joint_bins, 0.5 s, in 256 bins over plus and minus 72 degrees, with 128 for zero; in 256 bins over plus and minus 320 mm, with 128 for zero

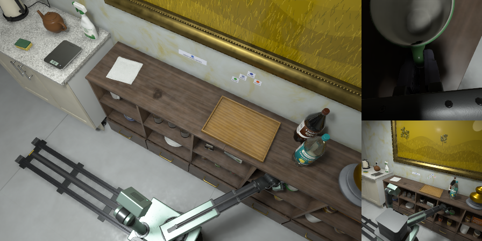R joints 33 120 117 -19 -56 -148, 641 -446 38, 32 -53 -78, -86 -51 0, 11. Torso joints 261. Base. Camera -61 -113 1764, 40 24 -89, 51 -86 0

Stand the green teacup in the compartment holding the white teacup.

128 128 128 128 128 128 114 128 128 128 128
